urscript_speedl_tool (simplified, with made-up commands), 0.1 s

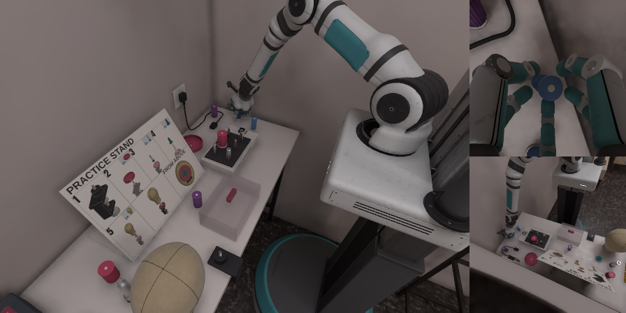R 42 716 1069, -14 85 51, 98 20 -6, 41, tips 0 -28 147, 28 -9 147, 17 24 147, -16 22 147, -26 -8 147. Base. Camera 772, 2 70 71, 100 -3 0

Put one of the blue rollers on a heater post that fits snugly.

speedl(in_tool([0.000, 0.000, 0.000, 0.00, 0.00, 0.00]), a=5)
rq_move(206)
set_thumb([0.000, 0.020, 0.000])
set_index([-0.015, 0.005, 0.000])
set_middle([-0.009, -0.012, 0.000])
set_ring([0.011, -0.015, 0.000])
set_little([0.018, 0.006, 0.000])
set_base([0.000, 0.000, 0.00])
